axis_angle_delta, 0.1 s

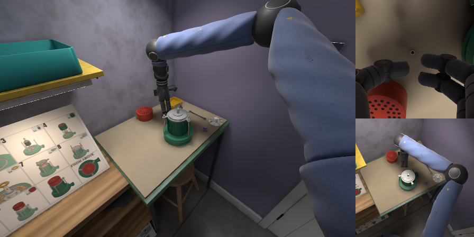R 846 -38 65, 1 -2 -100, -99 -17 0, 13, tips 0 -19 159, 15 18 161, -15 16 160. Base. Head -8 36. Camera 144 -16 534, 79 -12 -60, -15 -99 0

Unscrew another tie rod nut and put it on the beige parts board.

position: -1.3 0.1 3.3; rotation: -0.04 -0.01 -1.00 24.5; gripper: 1.4; thumb: 0.0 0.0 0.0; index: 0.0 0.0 -0.1; middle: 0.0 0.1 0.0
base: 0.0 0.0 0.0
head: 0.1 0.0
